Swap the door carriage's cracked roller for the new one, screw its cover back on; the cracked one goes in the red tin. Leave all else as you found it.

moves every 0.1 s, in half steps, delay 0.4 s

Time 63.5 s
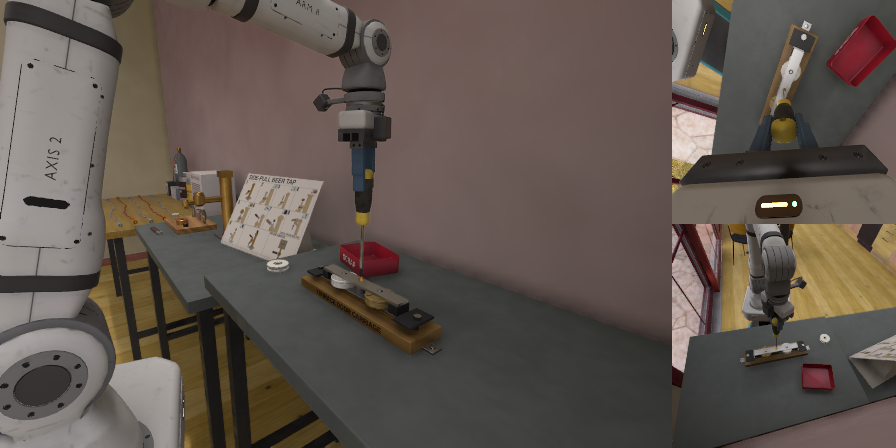C514 R514522398501600499563501578030e442458339

R500500500500522500500
hold
hold
hold
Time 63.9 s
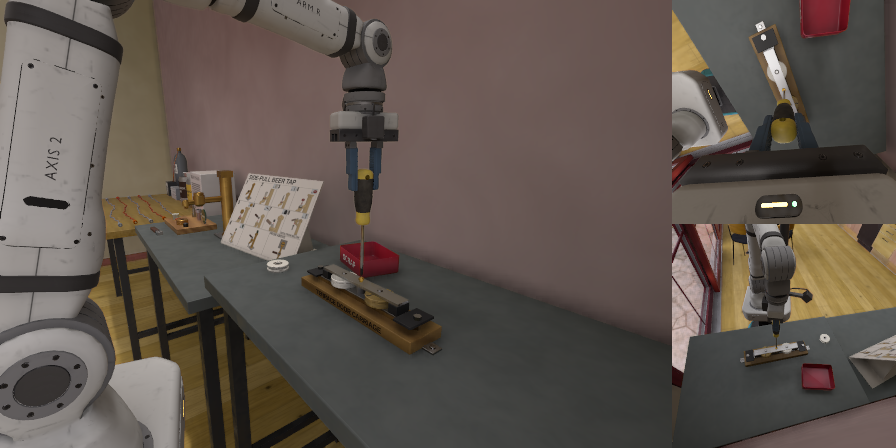C514 R514522398500600498596500528030e443458339

R500508500
R500516500500494500500
R500514500498466501500
R500506500500434500500
R500504500500406500500
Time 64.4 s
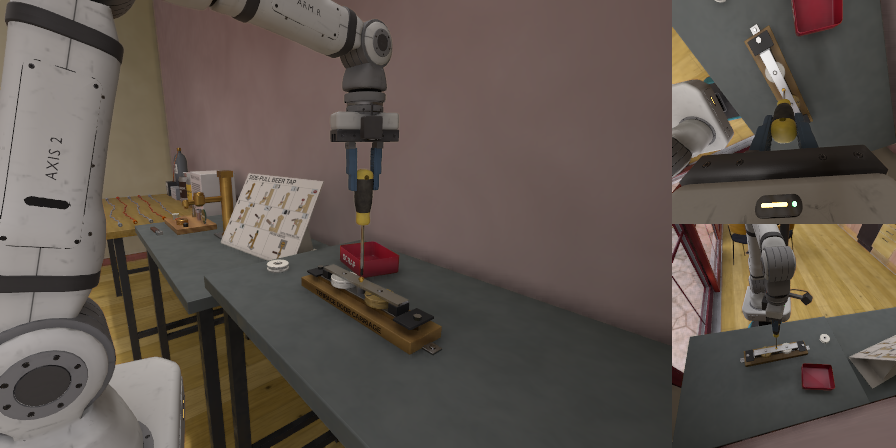C514 R514522397501600499597500526030e443458339

R500504500500388500500
R501504502498380501500
R501504502498380501500
R500504500498380501500
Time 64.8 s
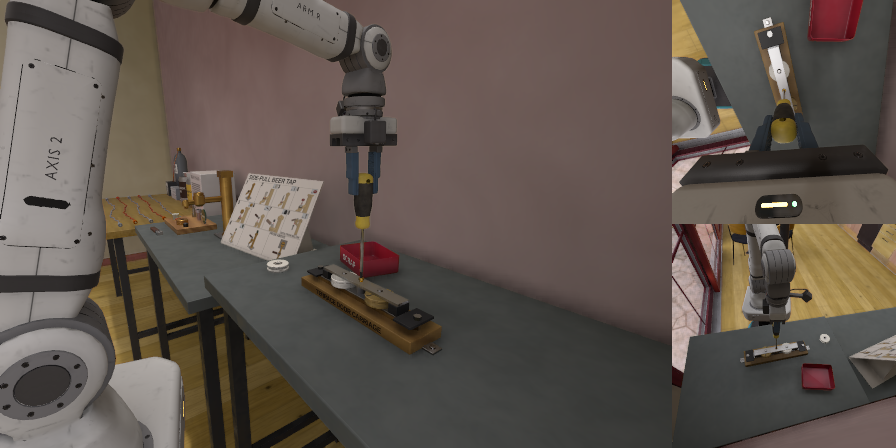C514 R514524397501600499579500561030e442458339

R500504500500378500500
R500504500500378500500
R500504500498380501500
R500502500498380501500
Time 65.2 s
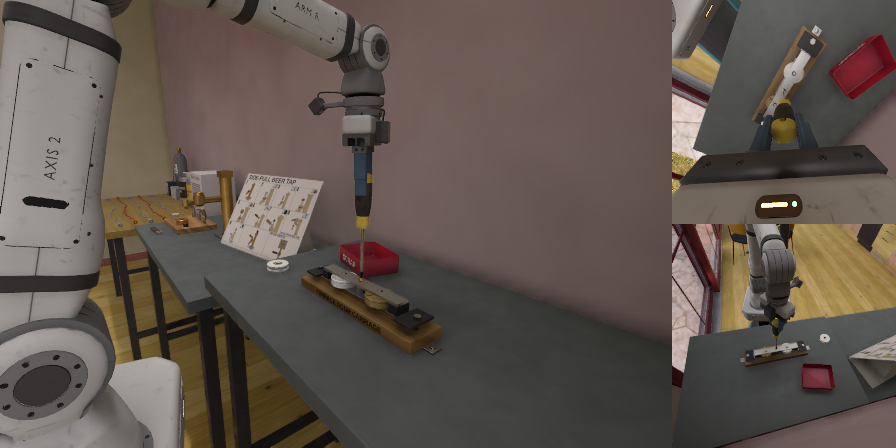C514 R514524398502600500509500600030e442458338

R500502500497378499500
R500502500499378498500
R500502500499380498500
R500502500497380499500
